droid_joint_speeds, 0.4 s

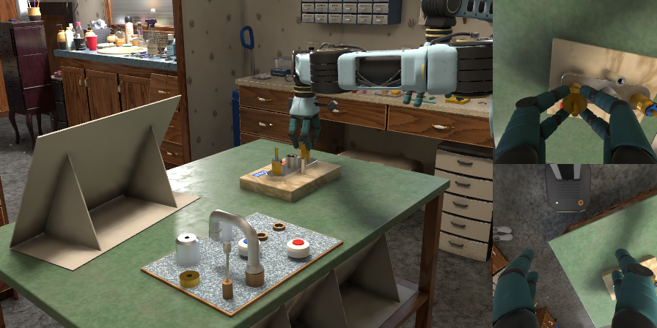R joints 102 7 -82 101 103 -97 5, 343 61 1085, 0 0 -100, 0 100 0, 112, tips 19 -66 131, 19 66 131, -19 66 131, -19 -66 131. L joints 85 37 -89 63 -93 86 151, 593 272 936, 0 0 -100, -57 82 0, 13, tips 18 14 131, 19 -15 130, -19 -15 130, -19 14 130. Torso joints 716. Base. Camera -618 1008 1356, 86 -40 -32, -43 -90 -3

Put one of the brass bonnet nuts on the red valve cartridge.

[0.00, 0.00, 0.00, -0.01, 0.00, 0.00, -0.01, 0.00, 0.000, 0.000, 0.000, 0.000, 0.000, 0.000, 0.000, 0.000, 0.000, 0.000, 0.000, 0.000, -0.02, -0.01, 0.00, -0.02, 0.00, -0.02, -0.01, 1.00, 0.000, 0.000, 0.000, 0.000, 0.000, 0.000, 0.000, 0.000, 0.000, 0.000, 0.000, 0.000, 0.000, 0.000, 0.000, 0.000]
